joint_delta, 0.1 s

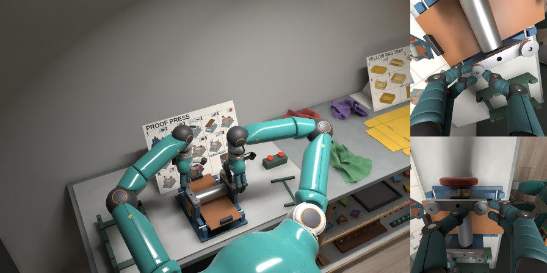R joints 144 80 -86 123 -59 92 76, 388 -175 162, 1 0 -100, -100 6 -1, 34, tips 0 -26 145, 12 25 147, -12 24 147. L joints 131 36 -68 81 -75 104 -140, 493 -24 160, 0 1 -100, -81 58 1, 12, tips 0 16 145, 12 -18 146, -12 -9 145. Torso joints 375. Base. Camera -371 443 1177, 65 -42 -63, -55 -84 0

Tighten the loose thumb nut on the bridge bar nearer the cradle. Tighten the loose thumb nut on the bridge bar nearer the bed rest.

R473500534503495511224478t500511501i500488500m500488500 L502494502498502497497488t500479490i500522490m500507497
